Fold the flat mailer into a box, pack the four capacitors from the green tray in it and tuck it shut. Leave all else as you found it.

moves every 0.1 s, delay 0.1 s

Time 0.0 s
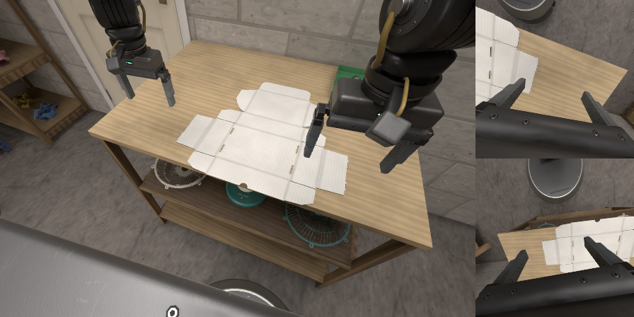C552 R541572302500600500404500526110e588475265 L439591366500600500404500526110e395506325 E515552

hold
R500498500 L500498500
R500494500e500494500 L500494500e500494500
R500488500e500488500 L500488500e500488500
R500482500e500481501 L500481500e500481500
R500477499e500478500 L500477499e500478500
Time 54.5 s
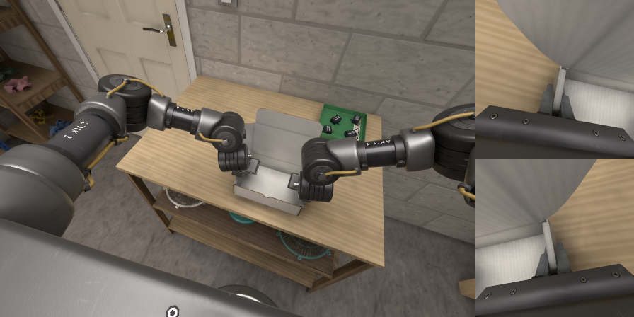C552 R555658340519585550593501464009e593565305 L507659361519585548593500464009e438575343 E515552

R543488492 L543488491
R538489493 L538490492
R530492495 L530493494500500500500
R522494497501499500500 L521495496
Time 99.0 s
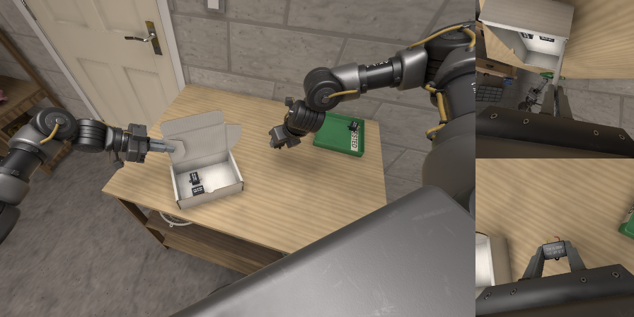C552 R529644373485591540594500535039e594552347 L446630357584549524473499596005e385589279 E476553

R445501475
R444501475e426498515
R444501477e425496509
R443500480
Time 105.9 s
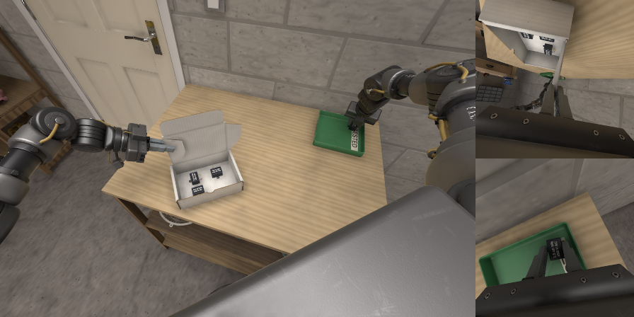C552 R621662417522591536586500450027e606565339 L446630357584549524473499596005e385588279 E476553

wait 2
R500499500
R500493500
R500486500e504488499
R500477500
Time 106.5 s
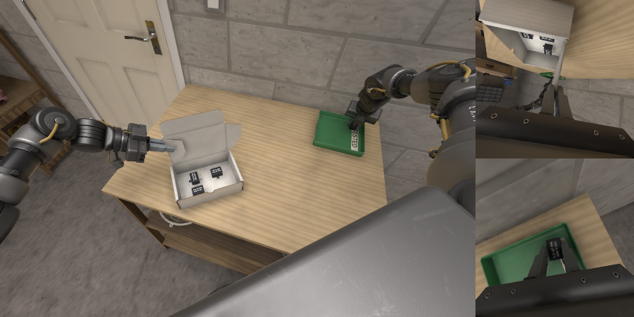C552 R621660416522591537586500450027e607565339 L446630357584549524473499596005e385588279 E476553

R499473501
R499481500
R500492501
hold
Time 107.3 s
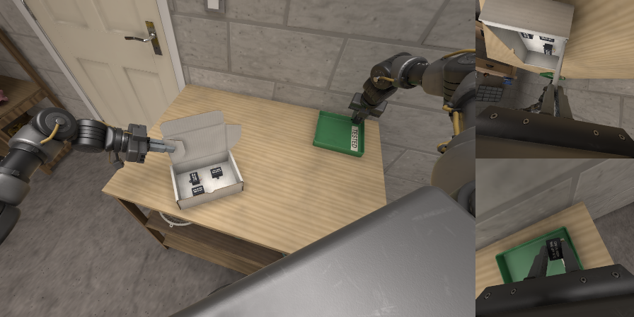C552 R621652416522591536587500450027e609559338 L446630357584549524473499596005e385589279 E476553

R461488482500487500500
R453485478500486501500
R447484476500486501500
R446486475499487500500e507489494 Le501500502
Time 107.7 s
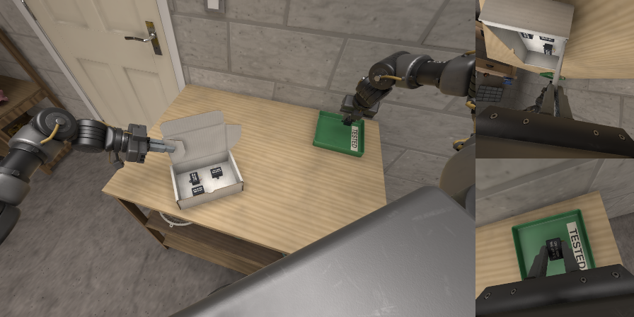C552 R605647409514590540594500466027e616555333 L446630357584549524473499596005e385589279 E476553

R446490475499487500500e501491499
R446493475499487500500e498494503
R446496475500487500500e495497505
R445497475500486500500e491497508
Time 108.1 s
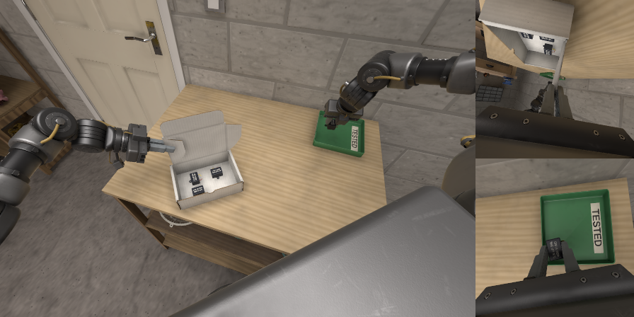C552 R584643399508591542599499483027e618551331 L446630357584549524473499596005e385588279 E476553

R445498474499486501500
R446499474499487500500
R445499474499487500500
R445499474500486500500
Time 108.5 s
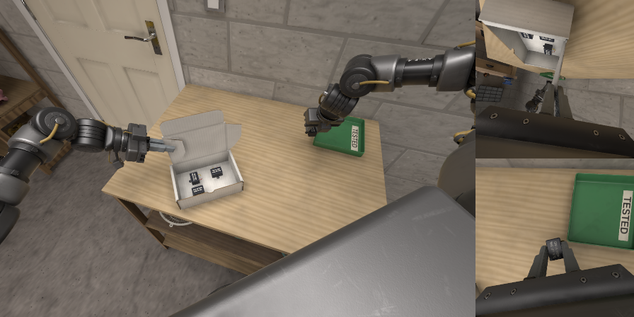C552 R562642388499591542600500502027e613550335 L446630357584549524473499596005e385588279 E476553

R446498474500486500500e473495518
R445498474500486500500
R445498474499487501500
R445500474499488500500
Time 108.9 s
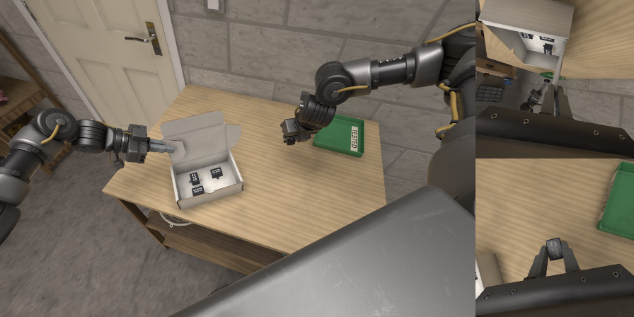C552 R540642378491590542598499521027e602550343 L446631357584549524473499596005e385589279 E476553

R445500474500490500500e452499523
R446500475500494500500e444497522
R446500475e437496519
R446500476499499500500e433498516
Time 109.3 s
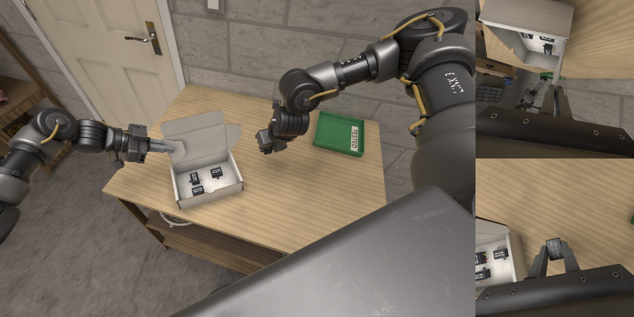C552 R519642367487591540595500532027e584549351 L446630357584549524473499596005e385589279 E476553

R447501475e431499511
R449501473e429497506
R452500469
R456502467e428494495
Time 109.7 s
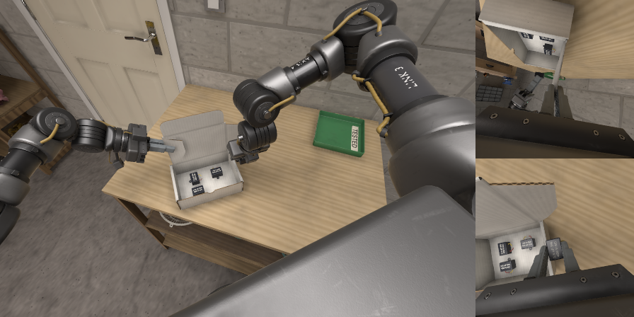C552 R498642356486591539594500533027e556548356 L446630357584549524473499596005e385589279 E476553

R463512469e435500492
R471524477e449510491
R480540485e470533493
R488548493e487547494
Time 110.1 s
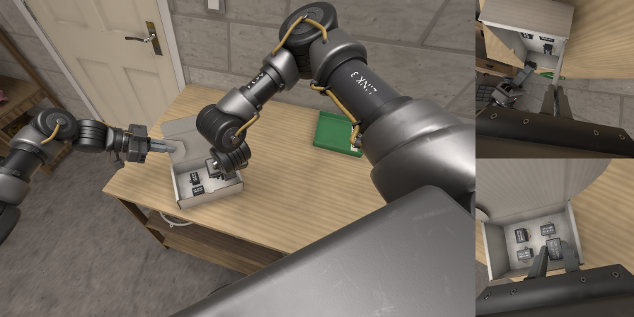C552 R484648345487591540594500533027e531549353 L446631357584549524473499596005e385589279 E476553

R495539498
R498523500
R500510501
R500507500501500500514
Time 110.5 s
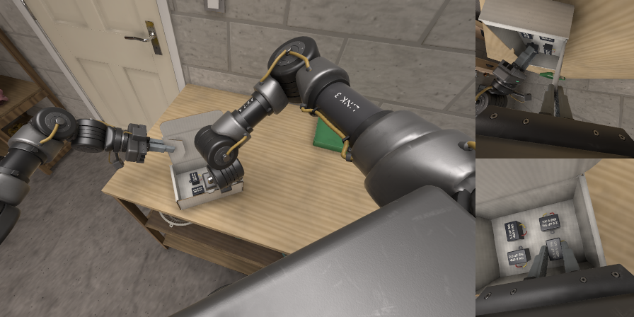C552 R481661344486591539594500533027e527562351 L446630357584549524473499596005e385588279 E476553

hold
R500502500500500500500
hold
hold
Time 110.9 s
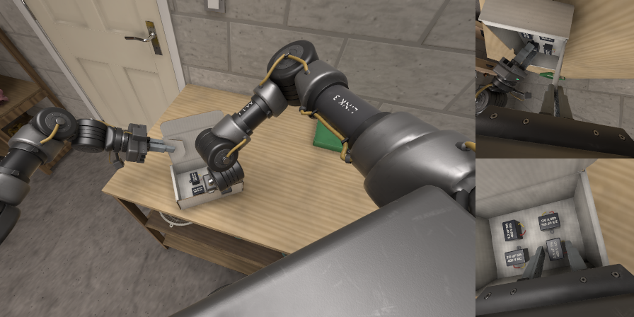C552 R481662344486591540594500533041e527564351 L446630357584549524473499596005e385589279 E476553

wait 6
R500500500
hold
hold
hold
R500492501
R500483501
R501472501
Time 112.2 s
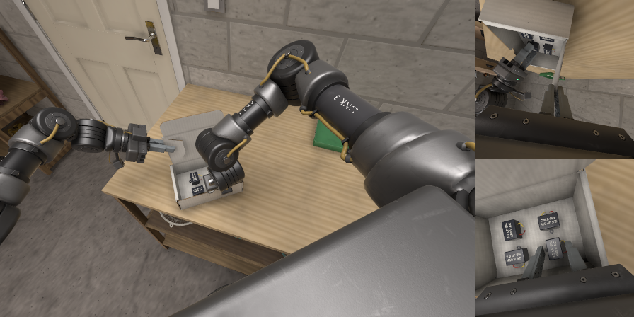C552 R482662344486591540594500533041e528563351 L446630357584549524473499596005e385588279 E476553

R503467500
R509466501
R514469503499501500460
R522478508497505502500
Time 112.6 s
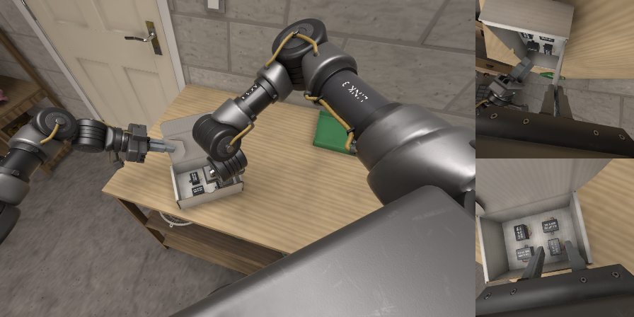C552 R483649344486591540594500533041e529554353 L446630357584549524473499596005e385589279 E476553

R527486512494509504500
R531492515490515507500e559490507
R531493517487520509500e566494504
R531494517486523510500e570498499
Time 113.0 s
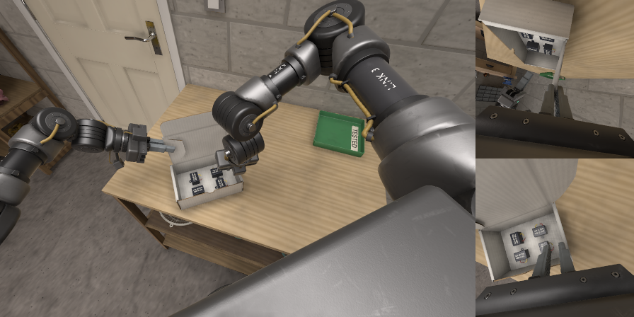C552 R493642348486593535597507521009e546547355 L446630357584549524473499596005e385589279 E476553

R531494516485523510500e567501495
R530493517485523511500
R529493518485523511500
R525494519485523510500
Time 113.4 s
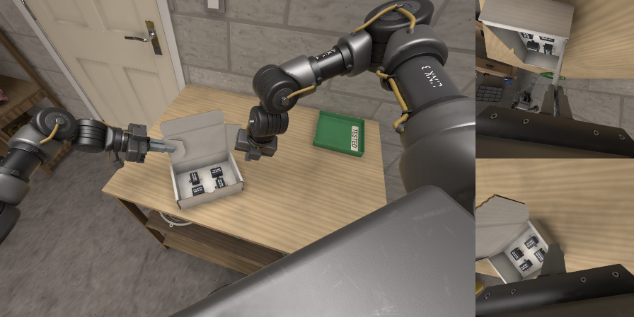C552 R506639355481596521597522487000e573547354 L446630357584549524473499596005e385589279 E476553

R518493521485523510500
R508493525485523510500
R501493529485523511500
R494492532486523510500
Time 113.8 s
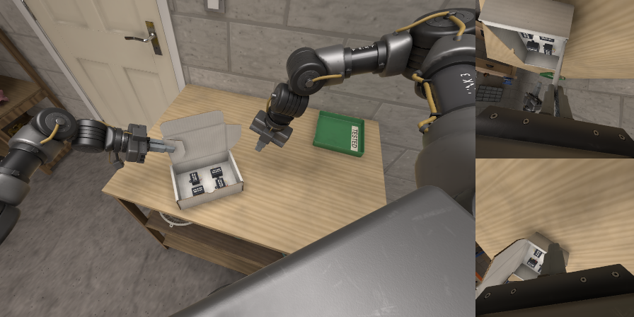C552 R513637363472596508583529452000e589549349 L446630357584549524473499596005e385589279 E476553

R489491534486523510500
R485492532486523510500
R483492530485523511500e493504504
R480492522486522510500e492505504
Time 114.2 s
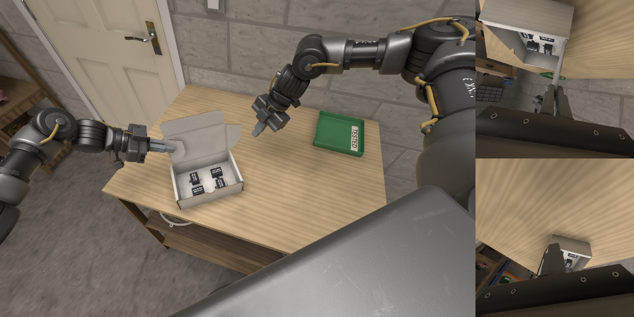C552 R510633376459591500559526423000e590551349 L446630357584549524473499596005e385589279 E476553

R477491513488520509500
R474493503492513506500
R475493498
R479495495
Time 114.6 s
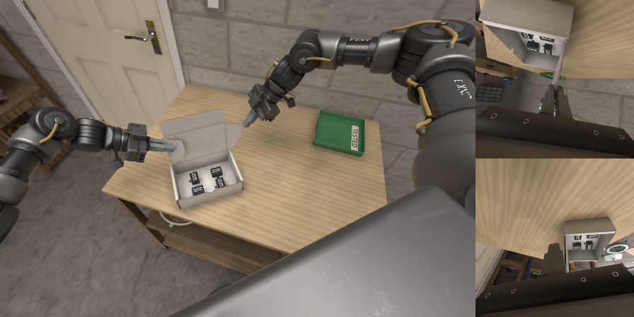C552 R501629382448586497533517407000e587553350 L446630357584549524473499596005e384588279 E476553

R484497494
R491499496
hold
hold
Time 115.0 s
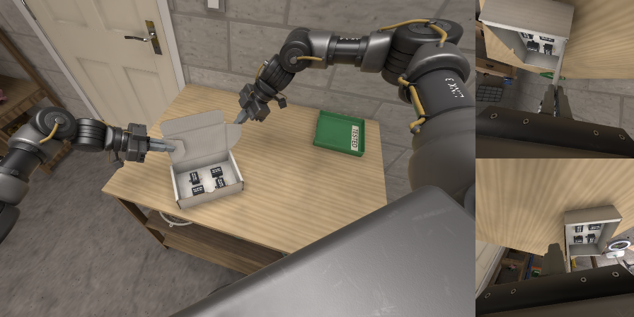C552 R495628380448585497532517407000e583553351 L446630357584549524473499596005e385588279 E476553

hold
R500499496 L500504500
R501497490 L500503500
R504497484 L500503497502500502500
R506499479 L501503494506500504500
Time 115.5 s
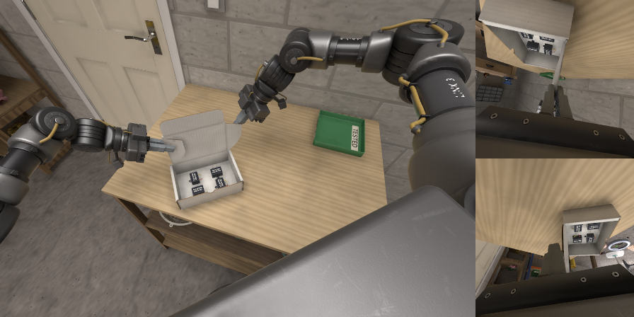C552 R495627378448585498533517407000e584553351 L446630357584549524473499596005e385588279 E476553

R506502474 L502503492510499505500
R504504471 L502503491511499504500
R499507469e507503498 L503504492512499504500
R495509469e501503500 L503505492513499505500
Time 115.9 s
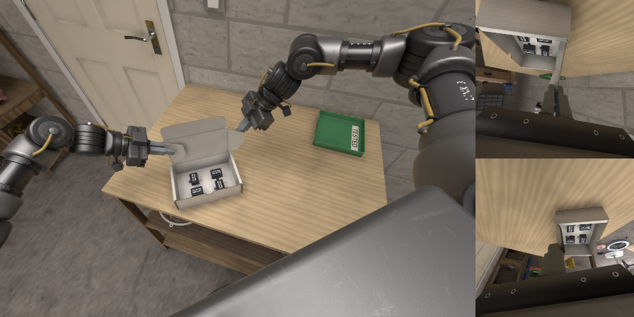C552 R497628369448585498532517407000e589554349 L447630354582550529474486596005e380594273 E476553

R491511471 L504506491515498505500
R489513474 L505507490516499505500
R493514479 L506508490517499506500
R498515484 L506509489517499506500
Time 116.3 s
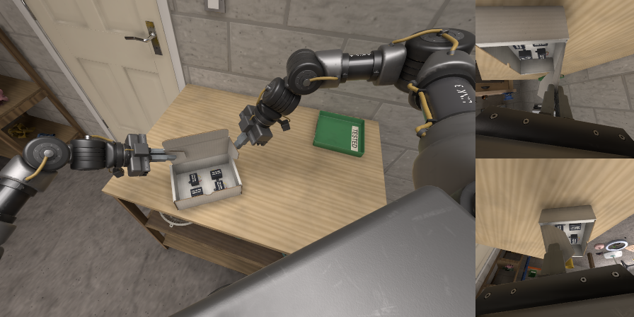C552 R494632358448585498532518407000e589556349 L448632350578549539476465591005e376601263 E476553

R501515489 L507510489518499506500
R502515490 L507511488518500506500
R502515492 L506512489518500506500
R501515493 L506512490517500505500
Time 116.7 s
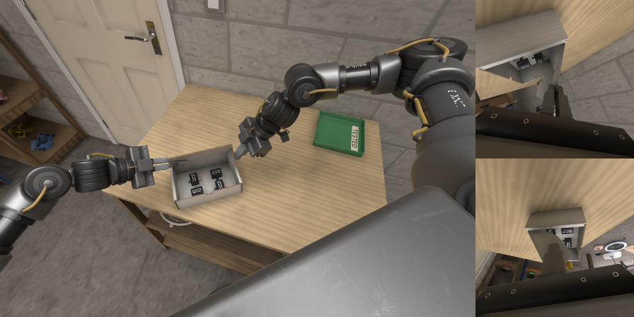C552 R495638352448585498532517407000e590560348 L449634345573544552479441578005e374609252 E476553

R500509496 L505509493511500503500
R500504498
L503503499500501500500
hold
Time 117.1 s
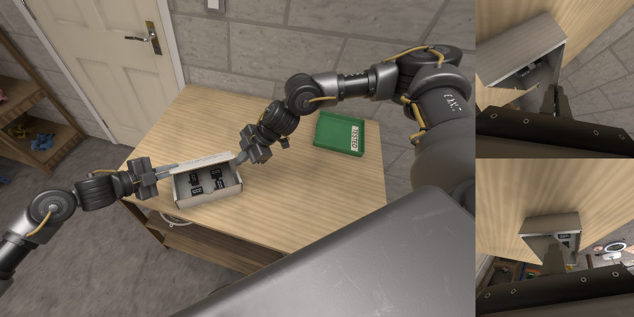C552 R495642350448585497532517407000e590563348 L450637342570538560482428567005e374614245 E476553

hold
R504489504501500499500
R509477509501500498500
R510463513502501495500
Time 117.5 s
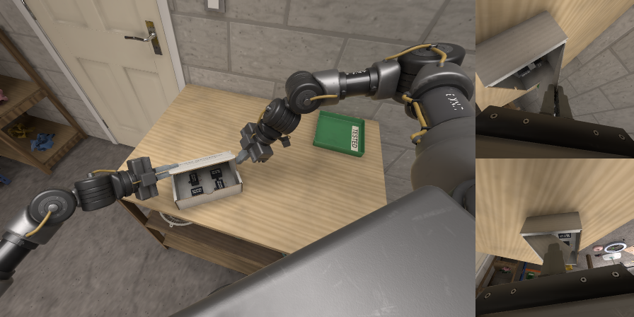C552 R496639351449586498533518407000e591562348 L450637342571539559483428567005e374614245 E476553

R506456513503502491540e491462505
R495450512505502489540e474456510
R484450508505502489540e462454511
R473458500505503489540
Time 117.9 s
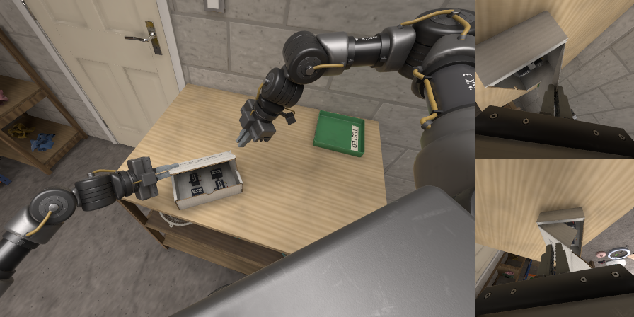C552 R497621356458591503533518407013e587548349 L450636342571539559483428567005e374613245 E476553

R464468493504503489530
R456480485504502489500
R451486480505502489500e417465500
R451493477505502489500e416465492
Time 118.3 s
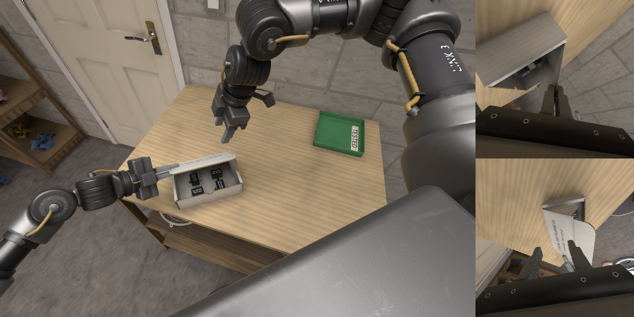C552 R482610352472596510532519407050e564534353 L451637342571539559483428567005e374614245 E476553

R455498476505502489500e418467483
R465508476504502489500e426478480
R474517478504502490500e435491480
R483521482503502493500e452499484
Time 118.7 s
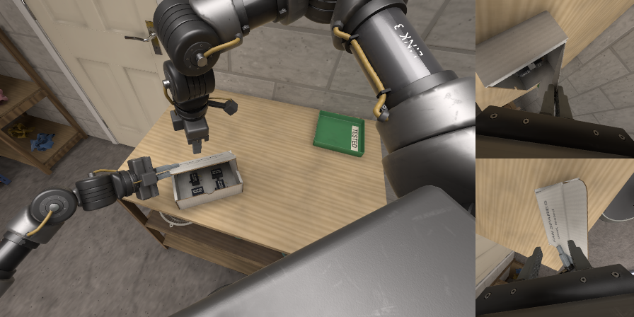C552 R466610343488598517532520408050e532522348 L451637342571538559483428567005e374614246 E476553

R490520485502501496500e467500487
R497517487e482501493
R502515487
R504518488
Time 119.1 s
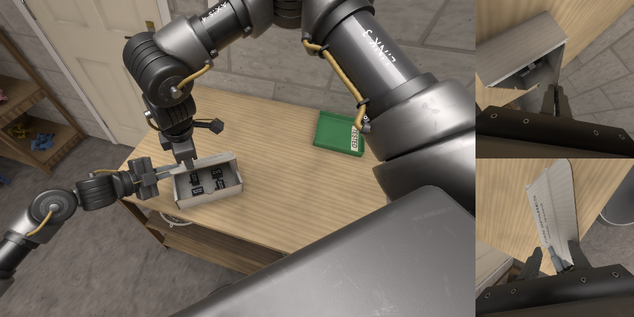C552 R462618337493598520532521408050e517521343 L451637342571538559483428567005e374614246 E476553

R504522490 L501502501
R502524496
R500525503 L501499502
R498523508 L501500500500500499500
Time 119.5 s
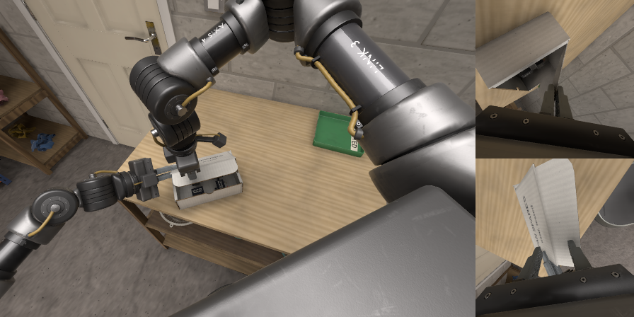C552 R463626334493598519532521408051e515527344 L451638342571539559484428567005e374614246 E476553

R497520511e500521505 L502501498502500499500
R496518511 L503502495504501500500
R497518509 L504504492505502501500
R498518506503500501500 L505506491509502502500
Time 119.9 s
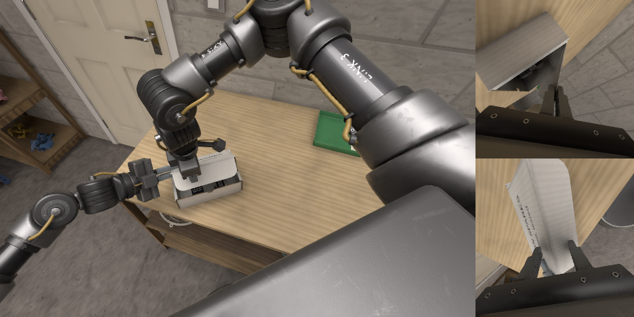C552 R462633336494598518533519407051e514534345 L451638342569537562484425564005e374615244 E476553

R499518503505500502500 L506509490512502504500
R499516500508500503500 L505511490513502504500
R500514499510500504500 L505511491513502504500
R500511499511500504500 L504510493512501504500
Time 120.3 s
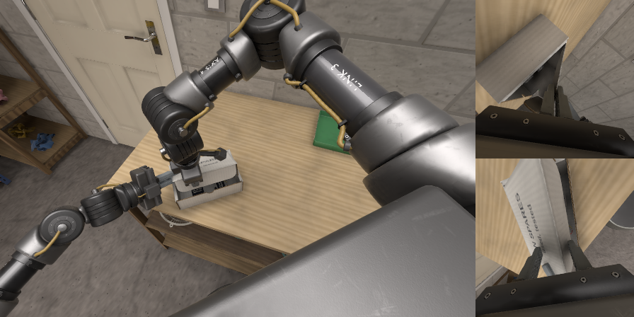C552 R462640337492596525532526409051e512539345 L451641340568530567488414551005e375619238 E476553

R500510499510500504500 L504509494510501504500
R500510499508501504500 L504509494510501504500
R500510499506501503500 L504510495510502503500
R500507500504500502500 L504507496507502502500
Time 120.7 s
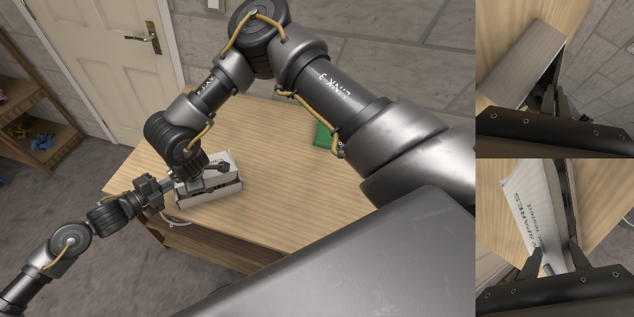C552 R463644335488593536530538413051e508543343 L452644338566523571493407537005e378623233 E476553

hold
L503503497
hold
hold
R501501498500500500519
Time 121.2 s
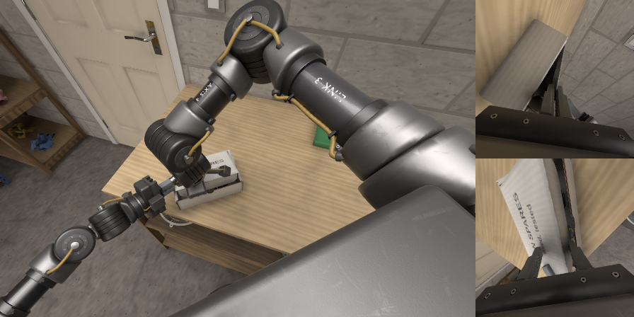C552 R463646335487592538530540414051e506545343 L452645338566521572495405532005e379624231 E476553

R502502494499500500500 L503502497499501500512
R503503491498500499500
R503504491
R503503493499500500500
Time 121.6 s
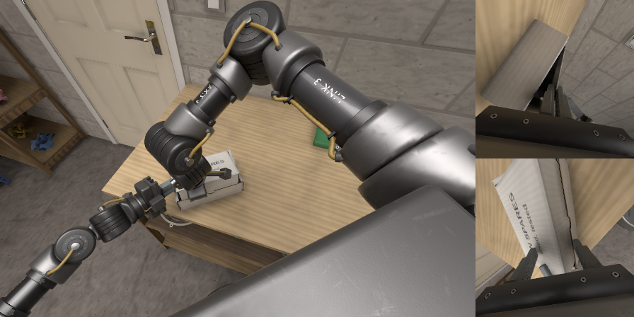C552 R464646333488592536531538413070e506545342 L453645337566521572495406532005e379624231 E476553

L499501498
L492497492
L484494483
L473491472
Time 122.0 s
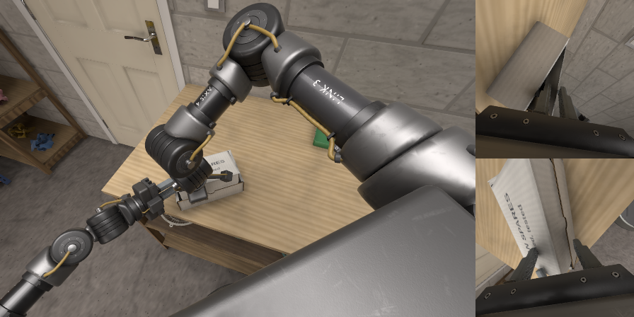C552 R464647331487593536531538413070e505546342 L451645335567522571495406533017e378624230 E476553

R500501499499500499500 L467488465500500500540
R501503497493500497500e505499503 L470484468500500500540
R501506496488500496500 L478481475501501500540
R501510497490500497500 L482479480500501500540
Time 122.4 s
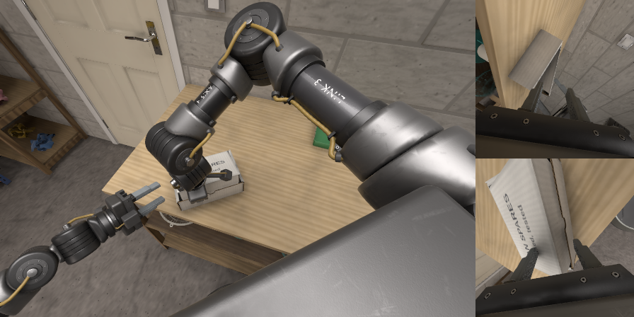C552 R465648331490595531532532411070e507546343 L439639323566522572495406533052e368618218 E476553

R501513497 L484481483500500500540
R501514498 L489487489500500499540
R501512498 L495495495500500499535
R500509499
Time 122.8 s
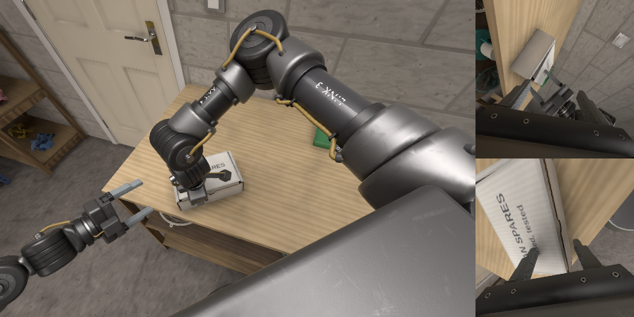C552 R465652330492596525532527409070e509549344 L434633317567521571495406533097e362612210 E476553

R500507500
R500506500
R500505500
hold
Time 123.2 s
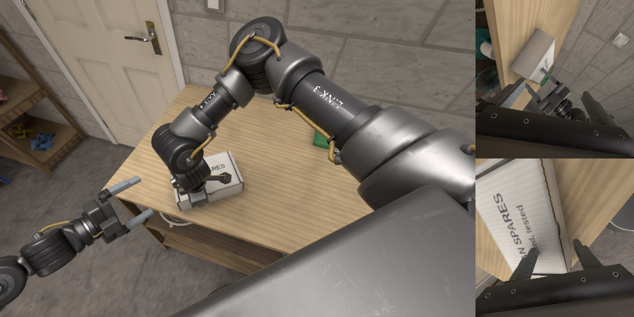C552 R465654330491596525532527409070e508551344 L434633317567521571495406533110e361612210 E476553

hold
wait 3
L499500501
hold
hold
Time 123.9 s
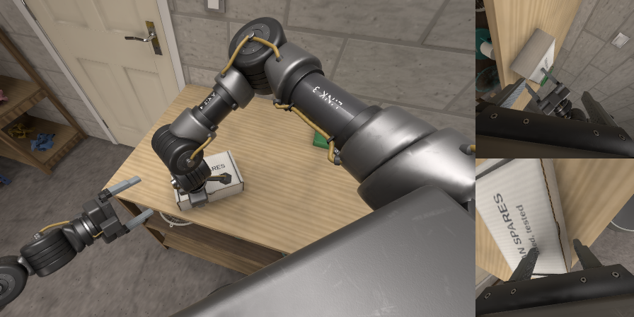C552 R465654330491596526532527409070e508552344 L434633317567521571495406533110e362612210 E476553

L499500501
hold
hold
R501492500
R504481501498500499539
